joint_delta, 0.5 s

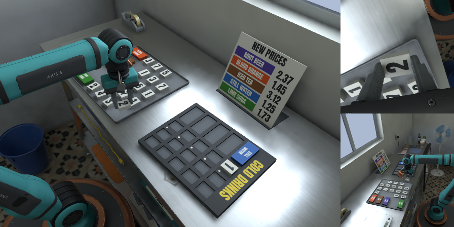R joints 0 -28 121 1 86 -75, 376 1 74, 0 1 -100, -96 27 1, 43. Camera 32 -649 730, 46 54 -70, 76 -65 0

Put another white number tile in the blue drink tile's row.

R723547468494482532490
